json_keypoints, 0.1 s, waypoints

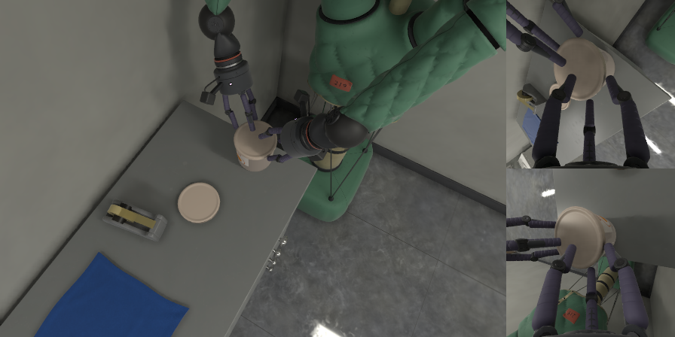R 483 -192 115, 31 48 -82, 50 -81 -29, 50. L 508 -106 115, 0 -57 -82, -87 41 -28, 52. Camera 862 38 824, -35 -20 -91, -50 86 1
{"right": {"points": [446.0, -249.6, 213.5, 465.7, -163.5, 125.2, 500.9, -220.1, 105.2]}, "left": {"points": [507.9, -37.6, 213.2, 476.2, -91.2, 104.4, 539.1, -120.7, 124.7]}}

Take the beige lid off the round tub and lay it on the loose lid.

{"right": {"points": [445.7, -244.0, 214.1, 467.3, -160.6, 124.7, 499.7, -212.6, 106.8]}, "left": {"points": [505.4, -42.9, 213.5, 477.2, -98.3, 106.0, 532.7, -124.3, 123.8]}}
